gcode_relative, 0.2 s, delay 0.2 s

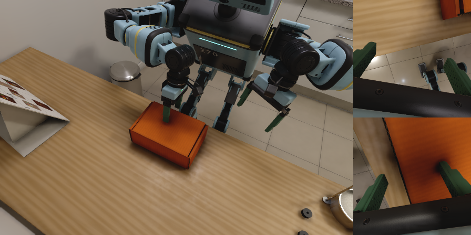R 532 -21 890, 21 1 -98, 98 2 21, 84. L 471 242 969, 23 -16 -96, -44 -90 4, 110. Base. Camera 965 204 1474, -56 -27 -78, -47 88 4

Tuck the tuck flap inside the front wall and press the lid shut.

T1 G91 G1 X-0.4 Y-1.0 Z-4.1 A0.0 B0.0 C0.0 S83.8
